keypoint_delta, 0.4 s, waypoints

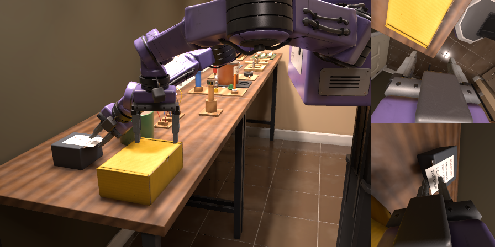R -285 422 1082, -66 71 25, -66 -71 25, 26. L -79 323 833, -3 100 3, 100 3 -2, 80. Base. Camera 508, -1 33 94, 100 3 0

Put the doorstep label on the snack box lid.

R494493502493494503507508498 L514459419492500531499499474
